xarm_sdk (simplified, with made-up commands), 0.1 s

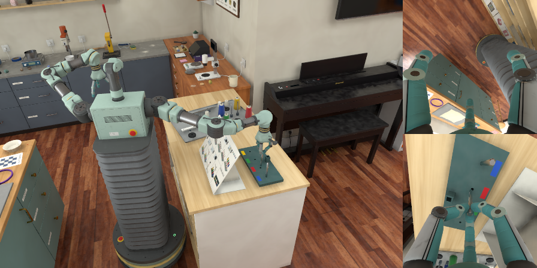R -96 -798 146, 0 -1 -100, 0 100 -1, 3, tips 0 -10 145, 9 5 146, -8 4 145. L 403 205 378, 0 0 -100, 0 -100 0, 142, tips 0 82 147, 71 -41 147, -71 -41 147. Base. Camera -1429 -429 1232, 82 -1 -57, -5 -100 -5
right.set_servo_cartesian([-96.5, -798.1, 146.0, -179.5, 0.1, -179.9])
right.set_gripper_position(20)
right.move_thumb(0.0, -9.6, 145.1)
right.move_index(9.0, 5.2, 145.5)
right.move_middle(-7.7, 4.3, 145.2)
left.set_servo_cartesian([403.1, 205.0, 378.1, -180.0, 0.1, 0.0])
left.set_gripper_position(850)
left.move_thumb(0.0, 82.0, 146.6)
left.move_index(71.1, -41.0, 146.5)
left.move_middle(-71.1, -41.1, 146.5)
base.move(0.0, 0.0, 0.0)

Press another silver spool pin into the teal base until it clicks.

right.set_servo_cartesian([-100.0, -795.2, 141.5, -179.5, 0.1, -179.9])
right.set_gripper_position(116)
right.move_thumb(0.0, 11.0, 131.3)
right.move_index(-17.2, -11.6, 123.5)
right.move_middle(20.0, -8.0, 123.2)
left.set_servo_cartesian([403.0, 204.6, 378.4, -180.0, 0.1, 0.0])
